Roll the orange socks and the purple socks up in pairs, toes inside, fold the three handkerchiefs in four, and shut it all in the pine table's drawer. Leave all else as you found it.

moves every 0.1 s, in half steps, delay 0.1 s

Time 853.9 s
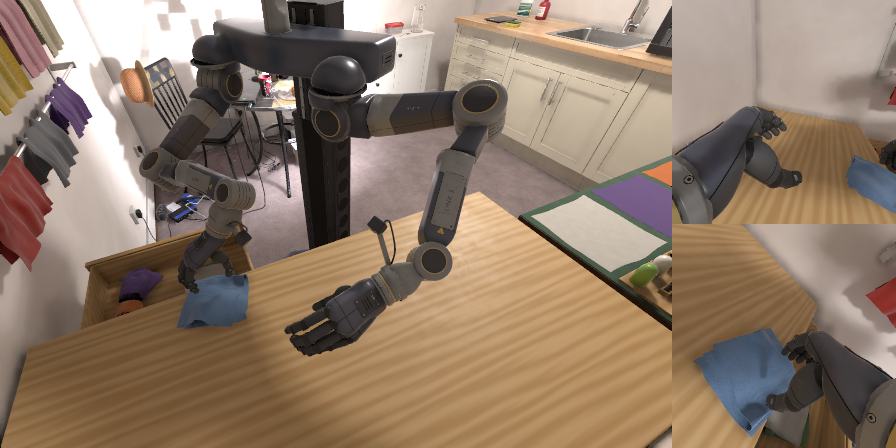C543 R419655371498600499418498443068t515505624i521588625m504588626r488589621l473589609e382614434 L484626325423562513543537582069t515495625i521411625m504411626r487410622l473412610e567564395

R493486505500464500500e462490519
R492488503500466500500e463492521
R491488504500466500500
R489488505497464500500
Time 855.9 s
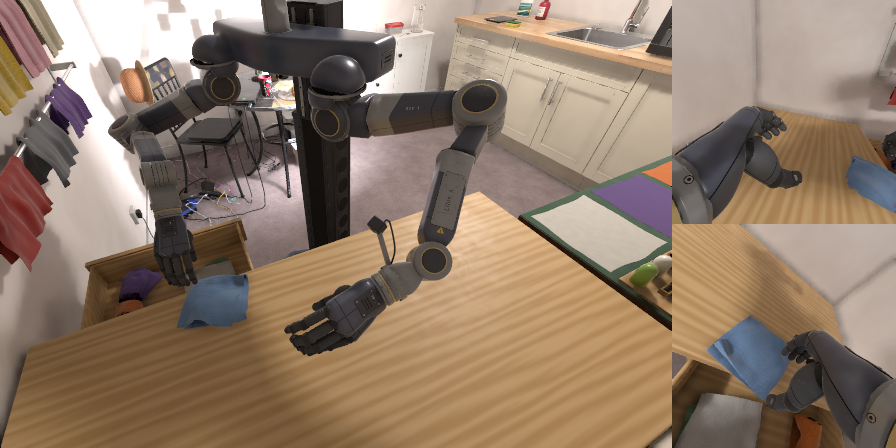C543 R407650376504600491532491406068t515506624i521588625m504588626r488589621l473589609e349603467 L484626325423562512543537582069t515495625i521411625m504411626r487410622l473412610e567564395

R483504514493470497500
R483504514494470499500
R483504514496470498500
R485504513496470498500
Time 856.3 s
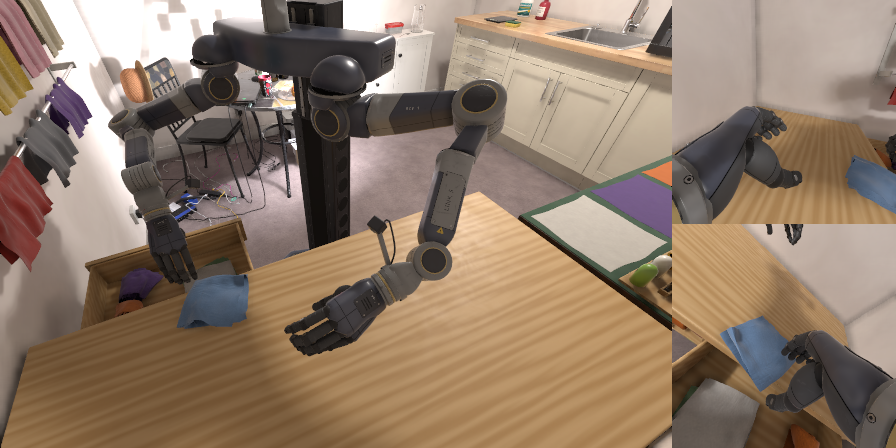C543 R404651379508599489552487416068t515506624i521588625m504588626r488589621l473589609e347601473 L484626325423562512543537582069t515495625i521411625m504411626r487410622l473412610e567564395

R486502512494470499500
R490500510494472499500e503512505
R494500509496482498500e503506500
hold
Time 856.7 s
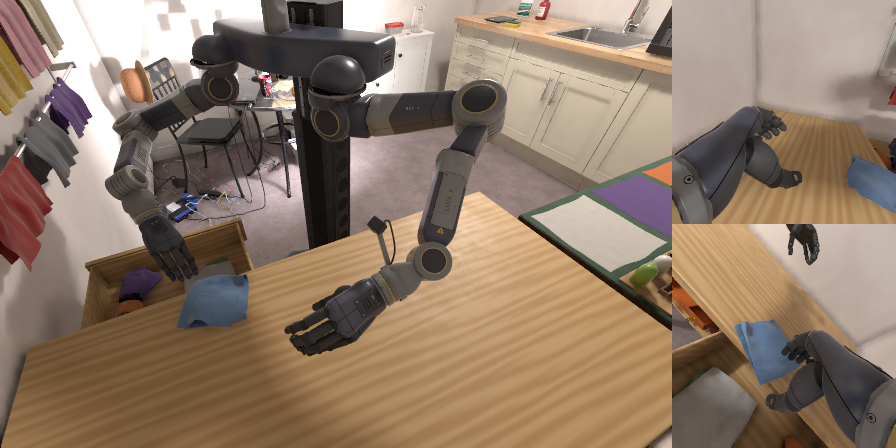C543 R401652381511599487568483429068t515506624i521588625m504588626r488589621l473589609e347604476 L484626325423562512543537582069t515495625i521411625m504411626r487410622l473412610e567564395

R500500503
hold
Ri500499500r500499500l500501500
R500506503494498495500t500505500i500497500m500498499
R498514504490496490500t500502500i500498500r500498500l500499500
